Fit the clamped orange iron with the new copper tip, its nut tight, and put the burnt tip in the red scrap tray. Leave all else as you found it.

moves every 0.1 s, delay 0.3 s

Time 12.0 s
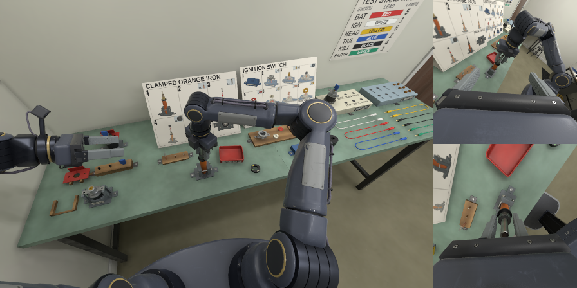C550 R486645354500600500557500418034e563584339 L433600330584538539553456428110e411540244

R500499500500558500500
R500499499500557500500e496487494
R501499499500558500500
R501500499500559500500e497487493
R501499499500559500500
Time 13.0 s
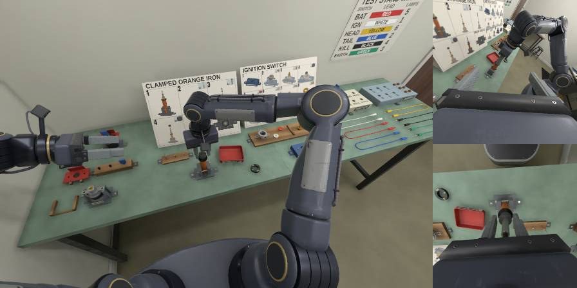C550 R486644354500600500401500489034e559569332 L433600330584538539553456428110e411540244

R501499500500536501500
R501499499
hold
R501500499500500500466
hold
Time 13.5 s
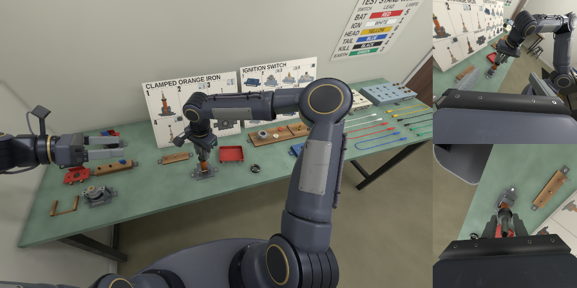C550 R486645354500600500426500567034e557564328 L433600330584538539553456428110e411540244

hold
R500499499
hold
hold
hold
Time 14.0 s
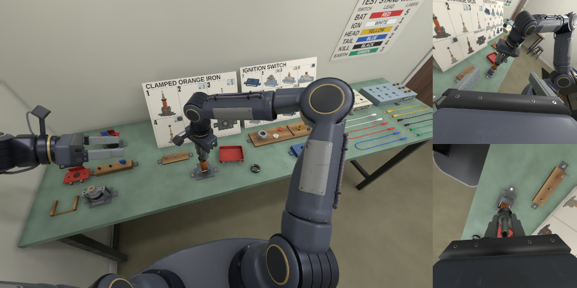C550 R486645354500600500426500567026e557564328 L433600330584538539553456428110e411540244

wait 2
R501499499500477500500e503509506
R501499499500454500500
R501499498500442500500e506516511
R501499498500441500500
R501499498500442500500e505516510
R501499498500442500500
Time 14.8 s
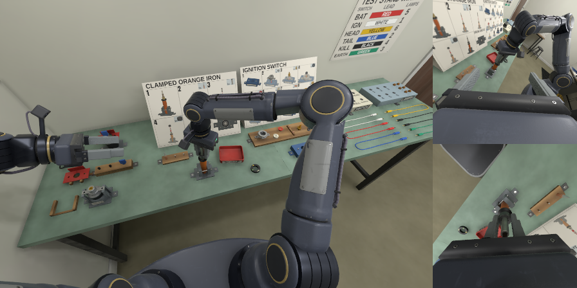C550 R486645354500600500402500521026e559568331 L433600330584538539553456428110e411540244

R501499498500441500500e504517509
R501499498500442500500
R502499499500442500500e503517509
R502499499500441499500
R502499499500443499500e502516508
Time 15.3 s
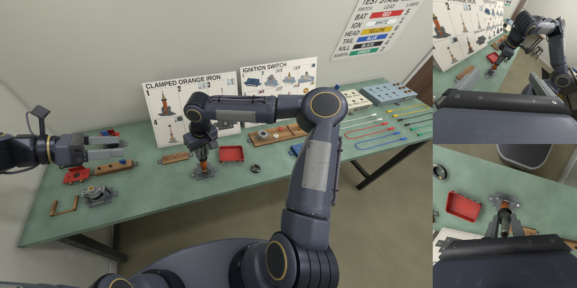C550 R486644354500600500431500427026e561575335 L433600330584538539553456428110e411540244

R502499499500442500500
R502499499500441500500e502516507
R502499499500441500500
R502499499500441500500e501516506
R502499500500442500500
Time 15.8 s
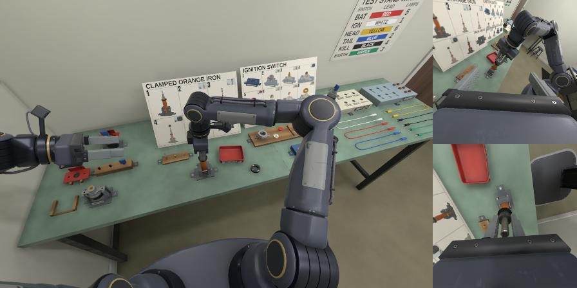C550 R486645354500600500528500404026e563583339 L433600330584538539553456428110e411540244

R502499500500443500500e500515506
R502499500501442500500
R502499500501442500500e500514505
R501499500500441500500
R501499500500442500500e499513504
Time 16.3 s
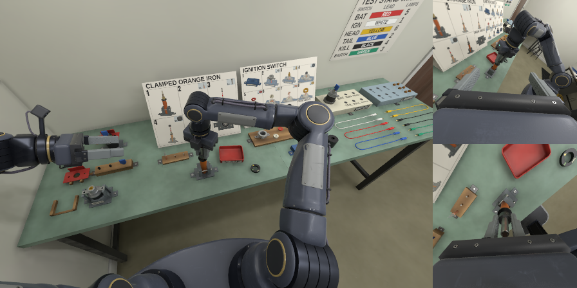C550 R486645354500600500597500475026e563590342 L433600330584538539553456428110e411540244

R501499500500441500500
R501499500500441500500e500511503
R501499500500446500510
R501499500500466500508e500508502
R500499500500485500500
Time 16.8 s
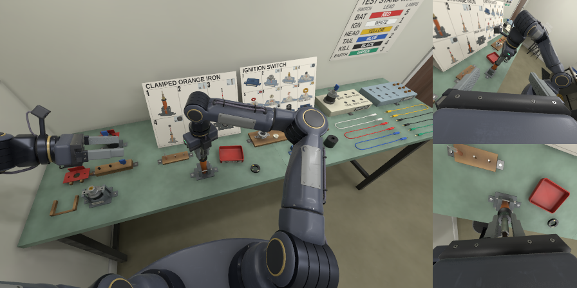C550 R486644354500600500570500572026e563596343 L433600330584538539553456428110e411540244

hold
R500500499500504501500
R501500498500524501500
R501499499500545500500e501493498
R501499499500556499500
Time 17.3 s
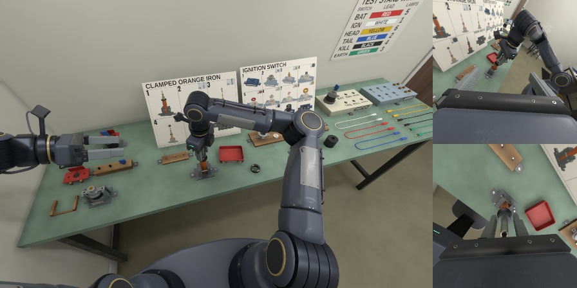C550 R486644354500600500546500589036e562598344 L433600330584538539553456428110e411540244

R500499499501557500500e500490497
R500499499501558500500
R500499499500559500500e500490497
R501499499500559500500
R501499499500559500500e500489496
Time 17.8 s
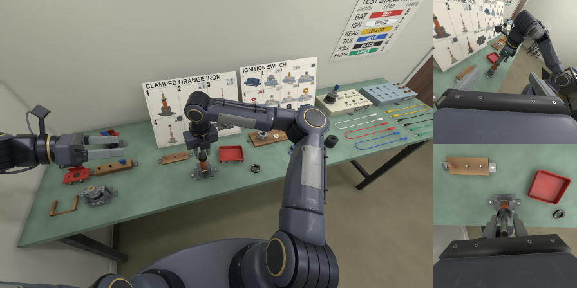C550 R486644354500600500598500518034e563592342 L433600330584538539553456428110e411540244

R501499499500559500500
R500500499500558500500e499489496
R500499499500559500500
R500499499500558500500e499487495
R501499500501559500500
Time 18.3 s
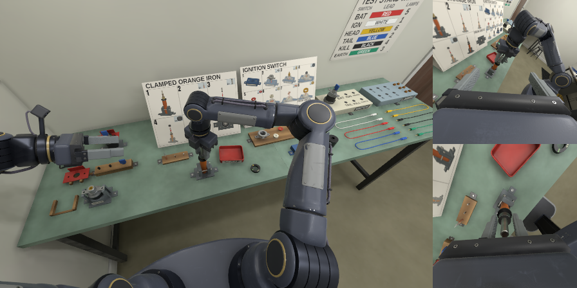C550 R486644354500600500565500424034e563586340 L433600330584538539553456428110e411540244

R501500499500559500500e498487494
R501499499500558500500
R501499499500558500500e497487494
R500499499501558500500
R501500499500559500500e497488494
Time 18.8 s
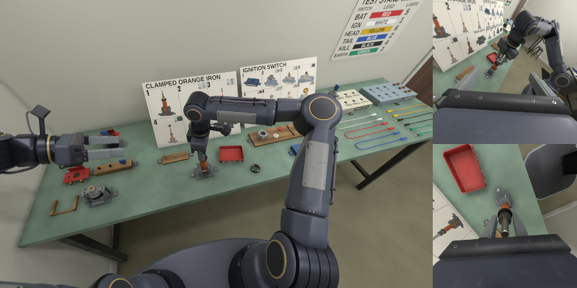C550 R486644354500600500468500405034e562578337 L433600330584538539553456428110e411540244

R500499499500559501500
R501499500500558501500e496487493
R501499499500559500500
R500499499500558500500e494487492
R500499499500557500500
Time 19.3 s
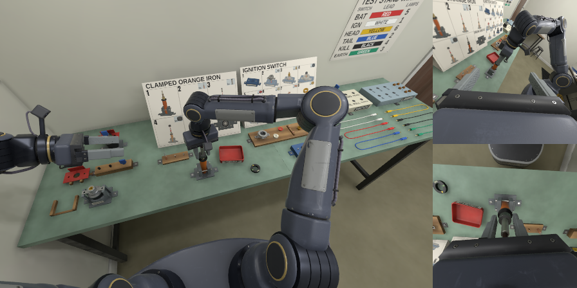C550 R486644354500600500402500480034e560571333 L433600330584538539553456428110e411540244

R501499499500554500500e494489492
R501499499500535500500
R501499499500515500500
hold
R500499499501500500466
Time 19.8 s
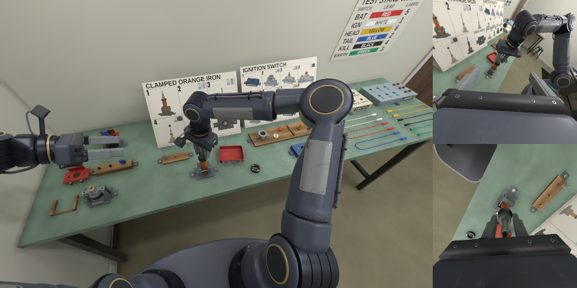C550 R486644354500600500424501565034e557564329 L433600330584538539553456428110e411540244

hold
hold
R501500500
hold
hold
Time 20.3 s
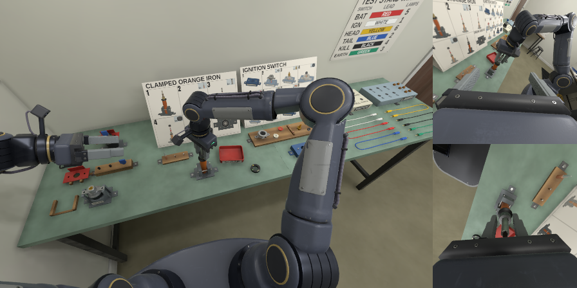C550 R486644354500600500426500567026e557564328 L433600330584538539553456428110e411540244

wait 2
R501500499500477500500
R501500499500453500500e507513509
R501500499499441500500
R501500499499441500500
R501500499500441500500e506516510
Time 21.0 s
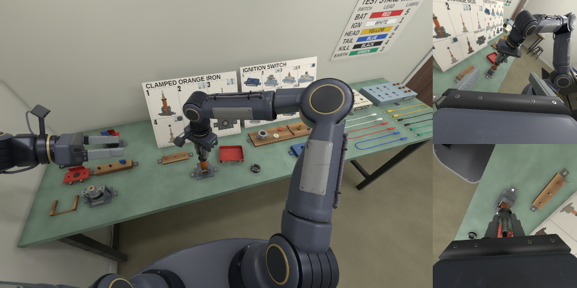C550 R486644354500600501409500542026e558566330 L433600330584538539553456428110e411540244

R501500499500442500500
R501500499500441500500e505517510
R501500499500442500500
R501500499500441500500e504518509
R501500499500441500500
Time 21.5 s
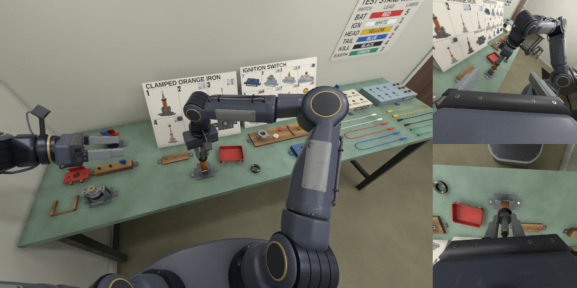C550 R486644354500600500418500443026e561574335 L433600330584538539553456428110e411540244

R501500499500442500500
R501500499500441500500e502516507
R501500499500442500500
R501500499500441500500e501517507
R501500499500441500500
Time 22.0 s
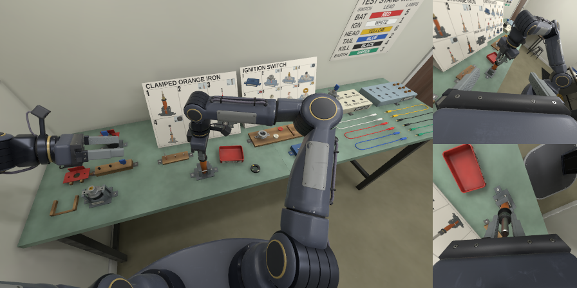C550 R486644354500600500508500400026e563581338 L433600330584538539553456428110e411540244

R501500499500442500500e500515506
R501500499500441500500
R501500499500442500500e500516506
R501500499500442500500
R501500499500442500500e499514505
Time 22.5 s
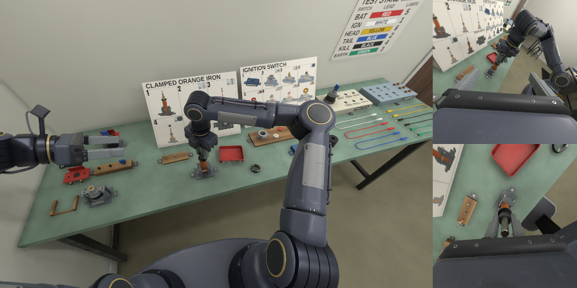C550 R486644354500600500590500457026e563588341 L433600330584538539553456428110e411540244

R501500499500441500500
R501500499500442500500e498513504
R501500499500442500500
R501500499500445500510e499512503
R501500499500464500508
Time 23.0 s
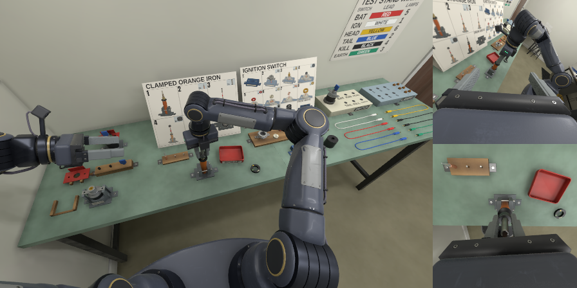C550 R486644354500600500584500555026e563595343 L433600330584538539553456428110e411540244

hold
hold
hold
hold
R500499499500504500500
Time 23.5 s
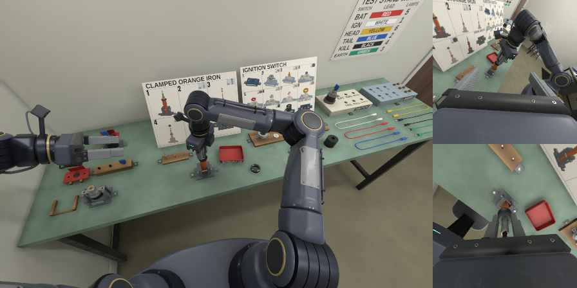C550 R486644354500600500545500590034e562598344 L433600330584538539553456428110e411540244

R500499499500523500500
R501499499500544500500e501493498
R501499499501555500500
R501499499501559500500e502490497
R500499499500559500500
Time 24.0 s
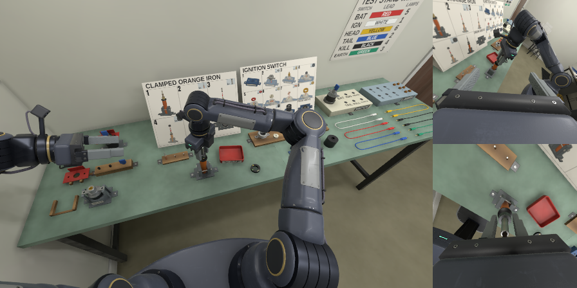C550 R486644354500600500569500572034e563596343 L433600330584538539553456428110e411540244

R500500499500558500500e500490497
R500499500500558500500
R501499499500558500500e501489496
R501499499500558500500
R501499499500558500500e500489496
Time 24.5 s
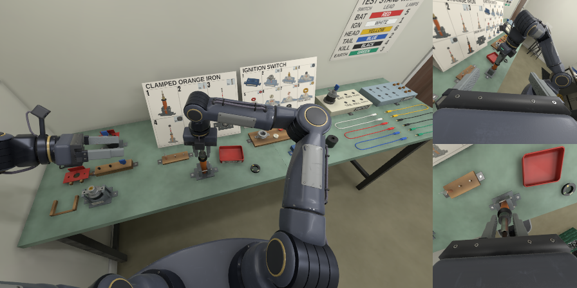C550 R486644354500600500597500477034e563590342 L433600330584538539553456428110e411540244

R500499500501559500500
R500500499500559500500e499487495
R500499499500558500500
R501499499500559500500e499488494
R501499499500558500500
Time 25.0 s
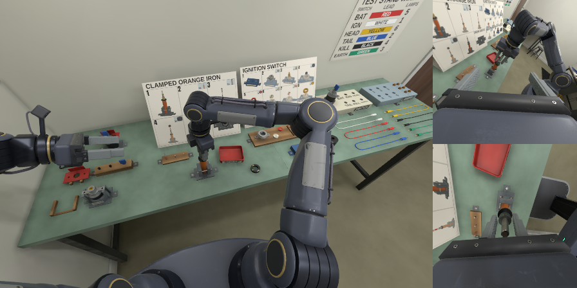C550 R486644354500600500529500404034e562583339 L433600330584538539553456428110e411540244

R501500499500558500500e498488494
R500499500501558500500
R501499499500558500500e497486493
R501499499500559501500
R501499499500558500500e496487493
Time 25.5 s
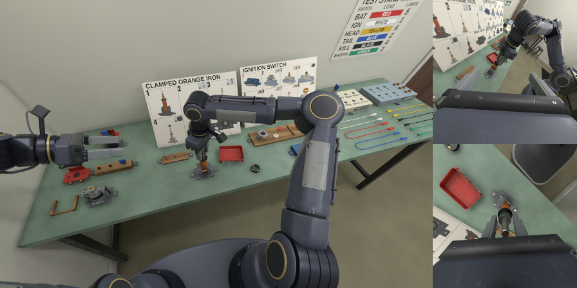C550 R486644354501600500433500426034e561576335 L433600330584538539553456428110e411540244

R500499499500559500500
R500499499500558500500e494487492
R501499499500558500500
R501499499501554500500e495489493
R500499499501535500500
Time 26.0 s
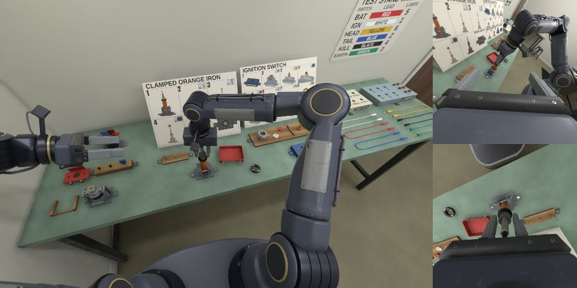C550 R486644354500600500402500521034e559568331 L433600330584538539553456428110e411540244

hold
R501500500
R501500500500500500466
hold
hold
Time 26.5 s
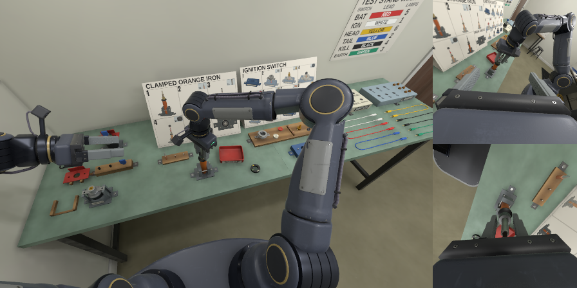C550 R486644354500600500426500567034e557565329 L433600330584538539553456428110e411540244

R501499499
hold
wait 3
R501499499500477501500
R501499499500454501500
R501499499500442500500e507515509
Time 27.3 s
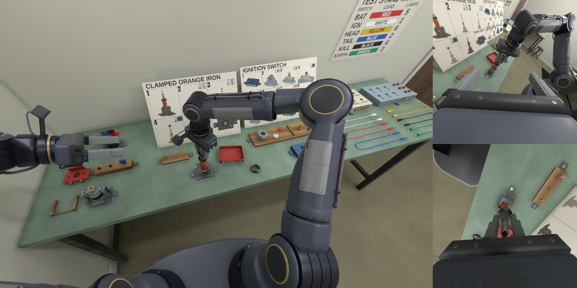C550 R486644354501600500426500567026e557565329 L433600330584538539553456428110e411540244

R501499499500442500500
R501499499500441500500e506517510
R501499499500442500500
R501499499500441500500e505516509
R501499499500442500500
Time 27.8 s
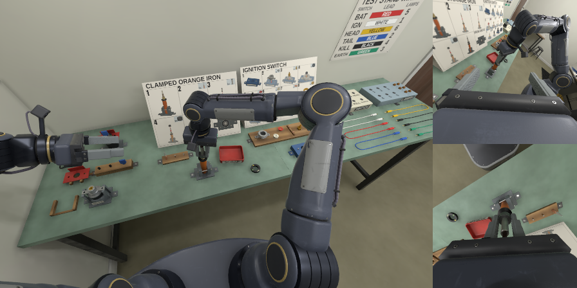C550 R486644354500600500400500491026e560571333 L433600330584538539553456428110e411540244

R501499499500441500500e504517509
R501499499500441500500
R501499499500442500500e502516508
R502499499500442500500
R502499499500441500500e501516507
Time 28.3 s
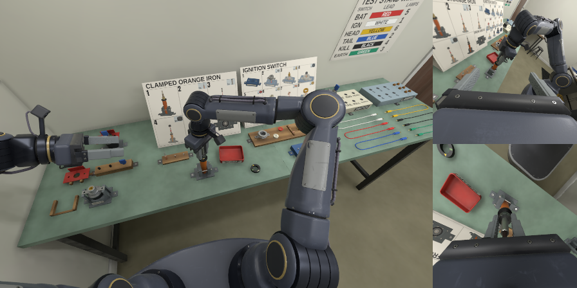C550 R486644354500600500458500409026e562579337 L433600330584538539553456428110e411540244

R502499499500442500500
R502499499500441500500e500516506
R501499499500441499500
R501499499500442499500e499513505
R501499500500442500500
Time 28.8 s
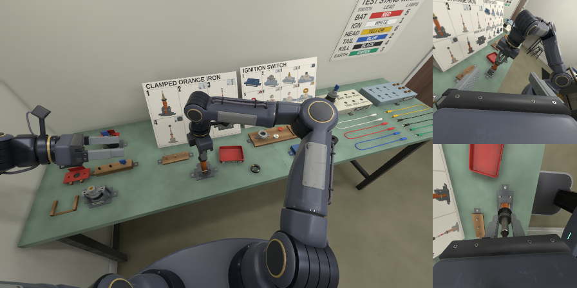C550 R486644354500600500557500418026e563586340 L433600330584538539553456428110e411540244

R501499500500441500500e500515505
R501499500500443500500
R501499500500441500500e499515505
R501499500500442500500
R501499500500441500500e497512504
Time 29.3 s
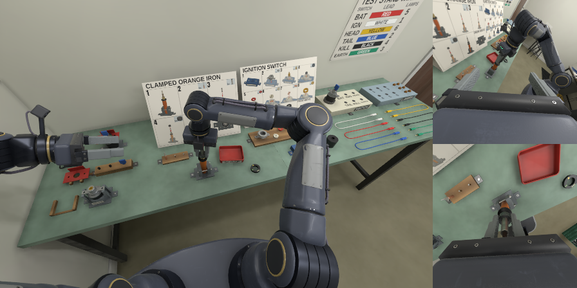C550 R486644354500600500600500507026e563593343 L433600330584538539553456428110e411540244

R501499500501446500510
R501499500500465500508
R501499499500486500500
hold
hold
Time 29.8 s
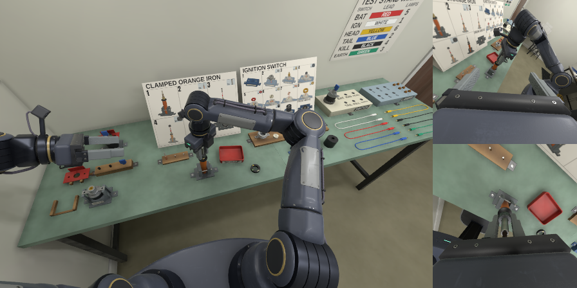C550 R486644354500600500549500587026e562598344 L433600330584538539553456428110e411540244

hold
R500499499500504500500
R500499499500523500500e500500500
R500500499500544500500
R501500499500556500500e501490497
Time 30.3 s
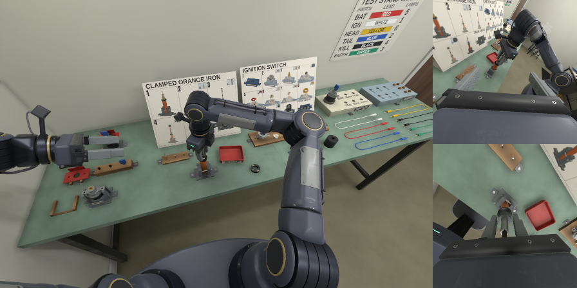C550 R486644354500600500546500589034e562597344 L433600330584538539553456428110e411540244

R501499499501558500500e501489497
R500499499501559500500
R500499499500559500500e500487496
R500499499500558500500e501489496
R501499500500558500500
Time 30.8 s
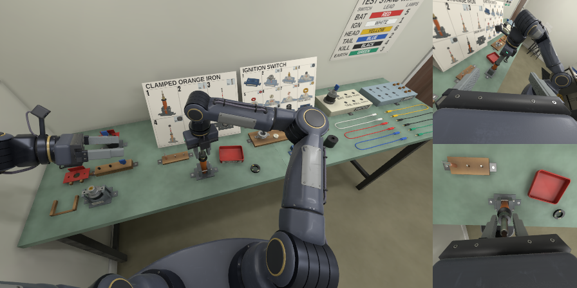C550 R486644354500600500598500517034e563593342 L433600330584538539553456428110e411540244

R501499499500558500500e500488496
R501499499500558500500
R500500499500558500500e498489496
R501499500500558500500
R501499499500559500500e499488495
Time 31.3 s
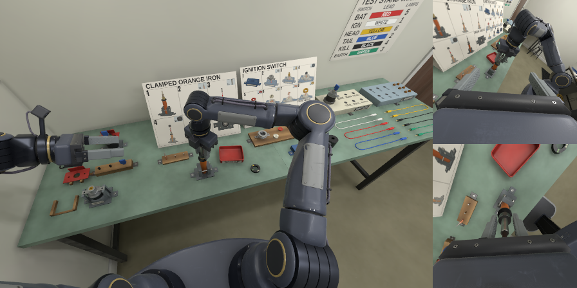C550 R486644354500600500565500424034e563586340 L433600330584538539553456428110e411540244

R501499499501560500500
R500500499500559500500e497487494
R500499499500559500500
R501499499500558500500e497487493
R501499499500558500500
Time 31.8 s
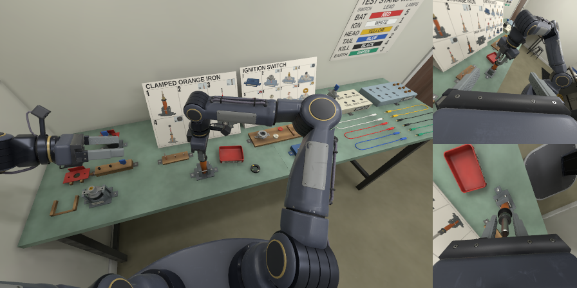C550 R486644354500600500468500405034e562579337 L433600330584538539553456428110e411540244

R501499499500558501500e497487493
R500499500501558500500
R501499499500559500500e495487493
R500499499500557500500
R501499499500558500500e495487492
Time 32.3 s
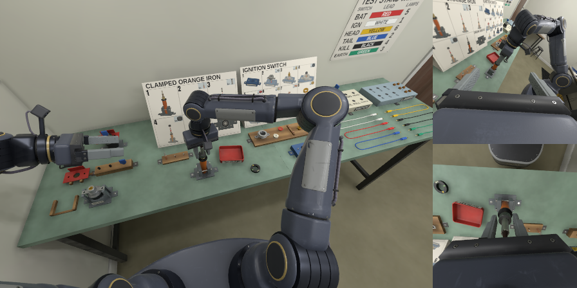C550 R486644354500600500402500480034e560571333 L433600330584538539553456428110e411540244

R500499499501555500500
R501500499500536500500
R501499500500515501500
R501499500
R501499499500500500466
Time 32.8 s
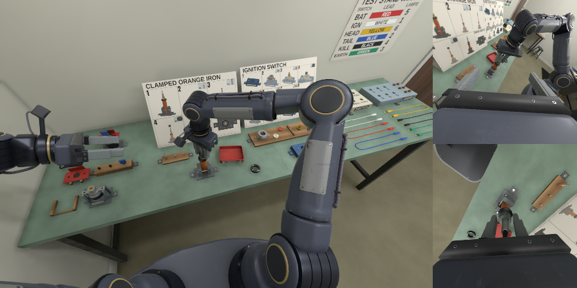C550 R486644354501600500424500565034e557564329 L433600330584538539553456428110e411540244

hold
hold
hold
hold
hold
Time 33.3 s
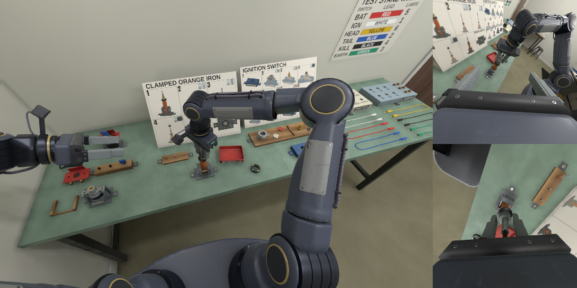C550 R486644354500600500426500567026e557564329 L433600330584538539553456428110e411540244

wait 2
R501500499500477500500e504508505
R501500499500454500500
R501500499500443500500e507516510
R501500499500441500500
R501500499500441500500e506516510
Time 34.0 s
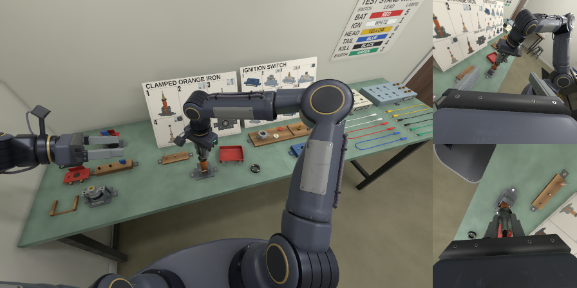C550 R486643354500600500409500542025e558567330 L433600330584538539553456428110e411540244

R501500499500442500500
R501500499500441500500e505517509
R501500499500442500500
R501500499500441500500e504517509
R501500499500442500500
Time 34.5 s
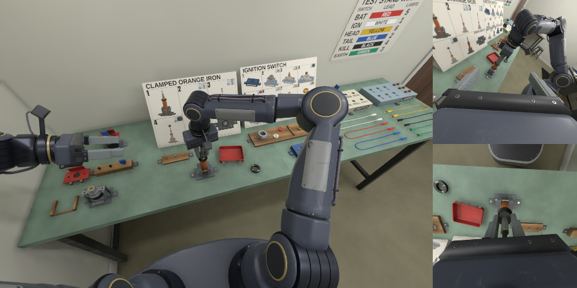C550 R486644354500600500418500443025e561574335 L433600330584538539553456428110e411540244

R502500499500441500500e503517508
R502500499500442500500
R502500499500442500500e501516507
R502500499500442500500
R502500499500442500500e500515506
